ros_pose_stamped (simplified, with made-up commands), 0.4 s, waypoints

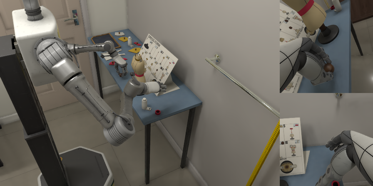R 593 -122 988, 34 55 -76, 92 -36 15, 100, tips 9 -7 134, 24 109 135, 7 109 135, -11 110 131. L 534 298 845, 0 0 -100, -54 84 0, 21, tips 15 -31 134, 25 -68 136, 7 -68 135, -11 -45 61. Base. Camera 45 -1137 1916, 31 70 -64, 91 -42 -1
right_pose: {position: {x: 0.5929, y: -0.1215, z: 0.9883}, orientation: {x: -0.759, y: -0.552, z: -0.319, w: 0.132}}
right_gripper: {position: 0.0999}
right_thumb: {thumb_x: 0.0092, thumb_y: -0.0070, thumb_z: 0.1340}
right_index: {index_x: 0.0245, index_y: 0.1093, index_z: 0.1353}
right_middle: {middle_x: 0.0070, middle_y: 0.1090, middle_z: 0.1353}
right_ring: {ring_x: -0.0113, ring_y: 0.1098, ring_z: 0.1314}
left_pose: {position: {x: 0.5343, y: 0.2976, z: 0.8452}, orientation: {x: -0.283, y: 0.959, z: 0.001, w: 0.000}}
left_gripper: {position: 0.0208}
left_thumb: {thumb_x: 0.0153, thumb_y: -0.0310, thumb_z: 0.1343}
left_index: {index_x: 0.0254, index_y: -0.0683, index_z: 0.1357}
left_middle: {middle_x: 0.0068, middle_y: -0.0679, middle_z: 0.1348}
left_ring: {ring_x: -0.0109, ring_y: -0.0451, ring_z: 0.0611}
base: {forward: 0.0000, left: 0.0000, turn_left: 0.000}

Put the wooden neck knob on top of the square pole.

right_pose: {position: {x: 0.5927, y: -0.1215, z: 0.9884}, orientation: {x: -0.759, y: -0.552, z: -0.319, w: 0.132}}
right_middle: {middle_x: 0.0069, middle_y: 0.1091, middle_z: 0.1353}
right_ring: {ring_x: -0.0113, ring_y: 0.1099, ring_z: 0.1314}
left_pose: {position: {x: 0.5371, y: 0.2917, z: 0.9306}, orientation: {x: -0.327, y: 0.945, z: 0.001, w: 0.001}}
left_gripper: {position: 0.0061}
left_thumb: {thumb_x: 0.0163, thumb_y: -0.0450, thumb_z: 0.1303}
left_index: {index_x: 0.0244, index_y: -0.0602, index_z: 0.1336}
left_middle: {middle_x: 0.0068, middle_y: -0.0624, middle_z: 0.1328}
left_ring: {ring_x: -0.0109, ring_y: -0.0460, ring_z: 0.0602}
base: {forward: 0.0000, left: 0.0001, turn_left: 0.000}
